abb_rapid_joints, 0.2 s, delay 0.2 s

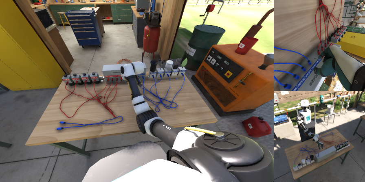R joints 37 -4 85 8 -79 -96, 655 -199 125, 64 -41 -65, 24 91 -34, 21, tips 15 22 124, 15 72 125, 6 44 74, -10 41 66, -21 39 59. Torso joints 395. Base. Head -22 48. Camera 72 -32 635, 61 -25 -75, -37 -93 0
MoveAbsJ [36.9,-4.5,85.1,8.2,-79.2,-96.1], vmax, fine, tool0;
g_MoveTo 20.8;
Set_thumb [15.2,22.1,124.4];
Set_index [15.1,72.2,125.4];
Set_middle [6.4,43.7,74.1];
Set_ring [-10.0,40.5,66.2];
Set_little [-21.5,39.0,59.4];
Set_torso [394.9];
Set_base [0.0,0.0,0.0];
Set_head [-21.9,48.0];

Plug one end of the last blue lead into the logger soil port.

MoveAbsJ [37.2,-4.9,84.7,7.6,-79.1,-96.2], vmax, fine, tool0;
g_MoveTo 12.3;
Set_thumb [15.2,26.6,123.5];
Set_index [15.2,64.7,125.6];
Set_middle [6.4,43.6,73.7];
Set_ring [-10.0,40.5,66.3];
Set_little [-20.7,39.2,58.9];
Set_base [2.3,9.2,1.4];
